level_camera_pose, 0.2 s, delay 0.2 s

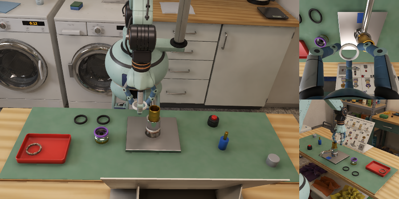R -3 597 734, 0 100 1, 88 0 -48, 48, tips 0 -31 146, 27 16 146, -29 17 146. Base. Camera 764, 3 62 79, 100 -5 0
R499649434500600501588500452048t500500500i500500500m500500500 B500500500

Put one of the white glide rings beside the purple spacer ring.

R478659430500600501588501452033t500505499i493497498m507496498
